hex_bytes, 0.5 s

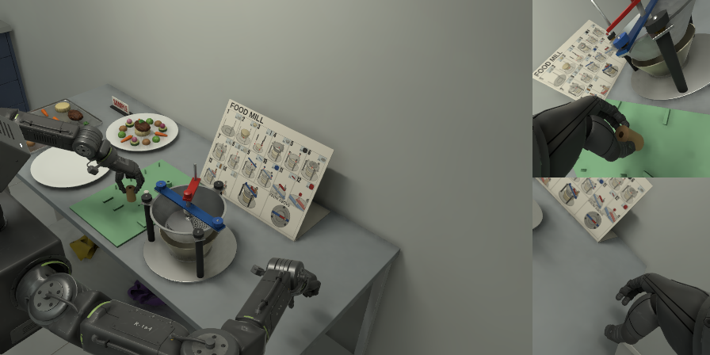R 127 973 800, 0 100 0, 59 0 81, 40, tips 13 13 104, 20 65 105, 5 66 105, -8 34 55, -18 33 50. L -362 967 1187, 0 100 0, -97 0 -25, 20, tips 13 -21 105, 20 -53 105, 5 -55 106, -8 -34 51, -18 -33 46. Base. Camera 1063, 3 60 80, 100 -5 0

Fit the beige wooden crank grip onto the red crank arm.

800800800800800800800800800800800800800800800800800800800800800800A554722487E8838779F067F87E07F380381A7F080280F7F88017F37E37F37F27EA800800800
